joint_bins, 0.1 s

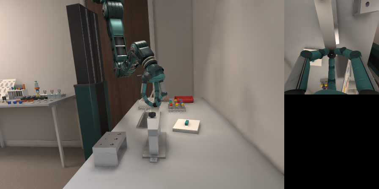R joints 50 6 110 11 -77 165, 346 -288 158, 1 0 -100, -83 56 -1, 21, tips 0 -17 150, 15 9 151, -19 11 152. Torso joints 826. Base. Camera 459 -938 317, -25 95 -18, 97 24 -7

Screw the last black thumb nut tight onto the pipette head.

128 128 128 128 128 128 40 128 127 129 129 129 128 128 129 129 128 128 128 128
